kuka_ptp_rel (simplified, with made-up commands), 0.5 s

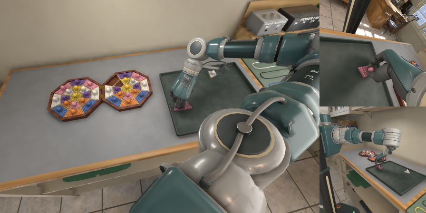R joints 75 103 -96 114 123 -74 -105, 264 -367 836, 1 0 -100, -23 97 0, 9, tips 15 34 124, 24 58 125, 7 58 125, -10 40 63, -21 39 57. Torso joints 636. Base. Head -46 57. Camera 99 -56 1343, 38 -39 -84, -72 -69 0

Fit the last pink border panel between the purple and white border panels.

PTP_REL {A1 1.27, A2 1.74, A3 4.20, A4 1.48, A5 1.24, A6 -4.41, A7 2.71}
GRIP(0.0)
SET_thumb({thumb_x 0.1, thumb_y 1.4, thumb_z -0.6})
SET_middle({middle_x -0.7, middle_y -1.5, middle_z -0.5})
SET_ring({ring_x 0.2, ring_y 0.3, ring_z -4.1})
SET_little({little_x -0.1, little_y 0.2, little_z -2.6})
